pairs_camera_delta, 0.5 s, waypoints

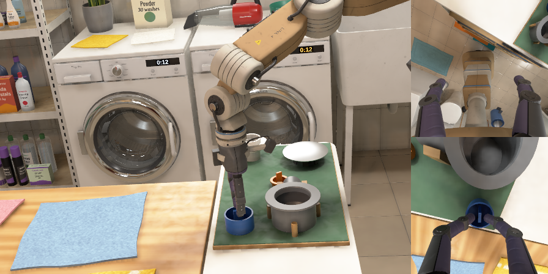R 67 141 1240, 11 90 41, 13 40 -91, 16, tips 0 -17 146, 0 16 147. L 381 -6 926, 11 90 41, -40 -34 85, 126, tips 0 75 146, 0 -74 147. Base. Camera 711, -11 -90 -41

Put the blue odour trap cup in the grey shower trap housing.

R: position x=+0 y=+6 z=+2 rotation rx=-0.2 ry=-0.4 rz=-0.5 grip=-6 thumb thumb_x=+0 thumb_y=+5 thumb_z=+0 index index_x=+0 index_y=-6 index_z=+0 | L: position x=+0 y=+0 z=+0 rotation rx=+0.0 ry=+0.0 rz=+0.1 | base forward=+0 left=+0 turn_left=+0.1
